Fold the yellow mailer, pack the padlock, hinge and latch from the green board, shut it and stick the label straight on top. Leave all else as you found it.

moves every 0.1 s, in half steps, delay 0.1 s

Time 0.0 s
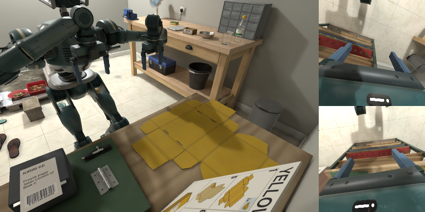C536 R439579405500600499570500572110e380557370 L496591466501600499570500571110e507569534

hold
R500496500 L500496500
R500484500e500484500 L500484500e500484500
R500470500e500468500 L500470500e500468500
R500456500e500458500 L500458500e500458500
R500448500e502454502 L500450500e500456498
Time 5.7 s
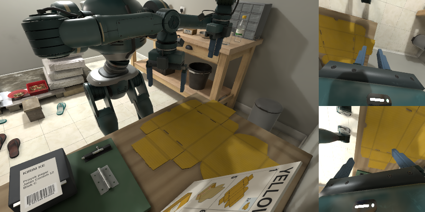C536 R511578383504600496590495457110e442526348 L562562428501600499578500563027e581540494

R522552517500560496500
R520548515500556496500
R514530510500536496500
hold
R500500500500502500500
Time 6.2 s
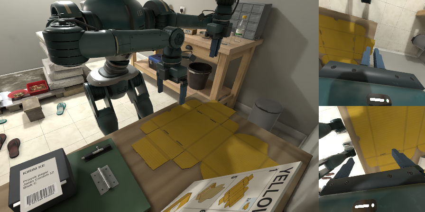C536 R516589387505600494563493423110e449532351 L562562428501600499578500563012e581540494

hold
hold
L500500498
L500502492498500500500
L500504486494502500500
L497506478490504502500
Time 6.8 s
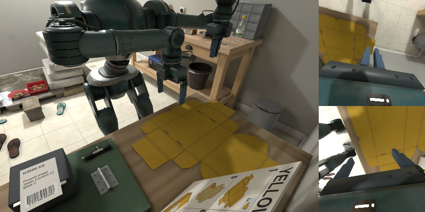C536 R516589387504600494563493423110e449532351 L562562427501600498578501563012e581540493

L497506470488506502500
L499508462484506502500
L499508454480506501500e500502498
L499508448478508501500e500500496
L498506440474510501500e500504494
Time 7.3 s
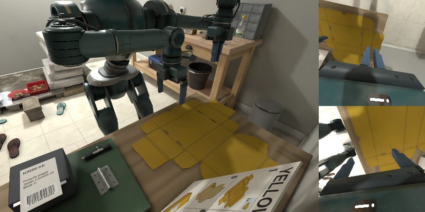C536 R516589387504600494563493423110e449532351 L561564416498598482581512557012e581541492

R500500500 L498508434472512501500e500510492
L498504428470512499500e500512492
L498500422466514497500e498514486
L500498418462516495500e498516488
L502496416460516493500e498516488
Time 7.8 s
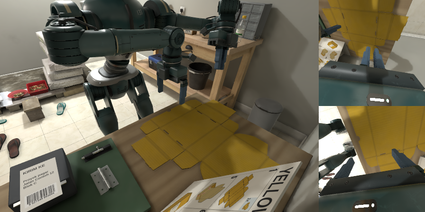C536 R516589387504600494563493423110e449531351 L561565398496591458587524543012e580544489

L500490412458516491500e498516486
L498482412454518487500e498514488
L498478414452520485500e498516492
L498472416450520483500e496520486
L496466418449520479500e496520486
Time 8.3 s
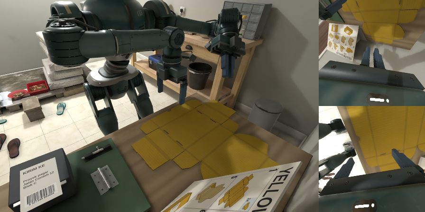C536 R516589387504600494563493423110e449532351 L560561375494568427595526517012e580548486

L492460424447520475500e496520488
L488456430445520473500e494524484
L484452438443520469500e494524486
L479446447441520465500e494522486
L473440457439518460500e492524482
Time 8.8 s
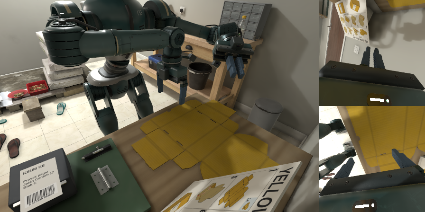C536 R516589387504600494563493423110e449532351 L557549356489527404599504490012e578553481

L467438467437518452500e490528480
L455438479435518444500e489524478
L442440493432518438500
L428446506430520432500
L420458516432518428500
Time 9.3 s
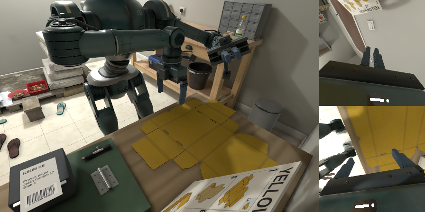C536 R516589387504600494563493423110e449531351 L545533351472478407584448488012e576559476

L423472522438514424500e487518476
L431484522446510423500e489512478
L442498519452506423500e494502480
L452508515456504425500e496496482
L456520509460504425500e494498480
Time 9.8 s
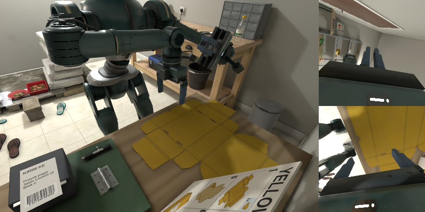C536 R516589387504600494563493423110e449532351 L527528356441465428530407521012e573562470

L462530505462504427500e494498480
L468542503466504427500e496494482
L476550501470504429500e496496484
L484556498474504431500e494498482
L494562494476504433500e494498484
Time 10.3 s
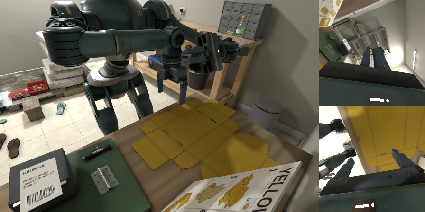C536 R516589387504600494563493423110e449532351 L518539357422490438470419551012e572561465

L504564492480506434500e496492484
L510566492484506436500e496494484
L514566494488506438500e496496486
L520566495493508442500e494498486
L522566497497510446500e494496486
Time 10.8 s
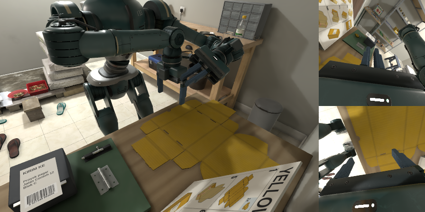C536 R516589387504600494563493423110e449532351 L520556355424527441436458564012e570561461

L522568501499510450500e494500488
L524568505503510452500e494502488
L522566509507512456500e492504488
L522562513509512460500e492506488
L522556515511512464500e492506490
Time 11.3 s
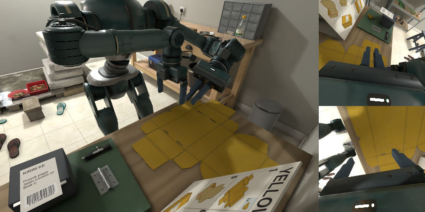C536 R516589387504600494563493423110e449532351 L526574356437559449431487571012e568561457

L522550515511510470500e494504490
L518544516511508474500e494504492
L518538516509508478500e496502494
L516528512508506482500e496502494
L514520510508504484500e496502494
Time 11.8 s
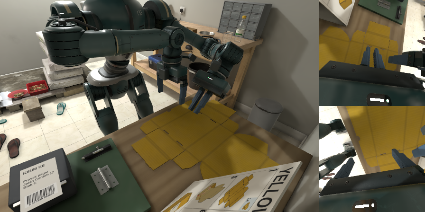C536 R516589387504600494563493423110e449532351 L532586360452578461435498576012e566563455

L508514506506504488500e496502494
L504508504
L502504502
hold
hold
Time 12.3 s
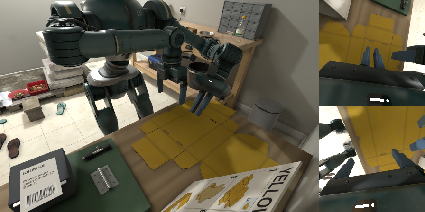C536 R516589387504600494563493423110e449532351 L534588361455582463437500577012e566563454

R504536502502500500500 L504540502
R508572502502500502500 L508580502
R510588504504500504500 L510600502502500500500
R510584504 L508594502
R508578502502500502500 L504576504
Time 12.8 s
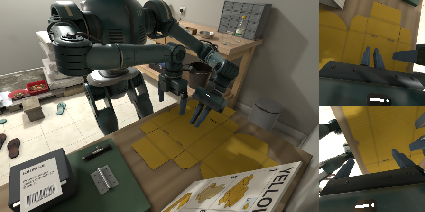C536 R517603387503600496563496423110e451538351 L535604362455582464437499578012e564568456

R508568502502500502500 L504554502
R506548502 L502536500
R500528500 L500526500
R500512500 L500518502
hold
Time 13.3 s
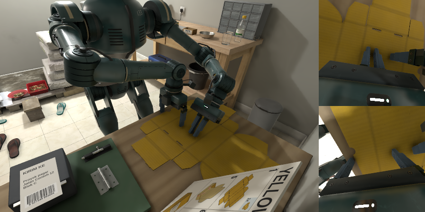C536 R519616388502600497563497423110e453547353 L536614362455581463437500577012e562573457

hold
R504500496498500498500 L500522502
R506498492496500496500 L498524502
R510498488
R512500486
R510500488
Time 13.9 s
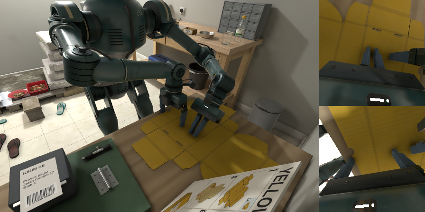C536 R519616387503600496563495423110e453547353 L536614362455581463437501577012e562574458

R508496490
R506490492
R506486492
R500492498
R496502506
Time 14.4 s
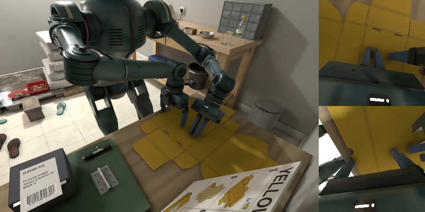C536 R520615386503600496564496423110e453546353 L536614361455581463437501577011e562574457

R496508506
R498510502
R506508494 L498524502
R510504486
R508500490 L498524502504500498500
